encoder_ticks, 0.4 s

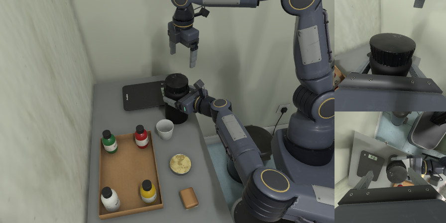R joints 4 19 -26 68 -9 85 125, 449 -463 272, 0 1 -100, -46 89 0, 100. L joints -24 93 58 69 21 -33 86, 481 -421 138, 52 -81 -26, -84 -54 0, 95. Torso joints 494. Camera 616 251 771, -10 -67 -73, -98 17 -3
2093,2265,1756,2823,1943,3016,3470,100,1779,3106,2712,2837,2288,1670,3028,95,494

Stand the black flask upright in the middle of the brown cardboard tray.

2166,2244,1733,2772,1957,3061,3367,100,1727,3008,2717,2832,2435,1603,2980,85,494
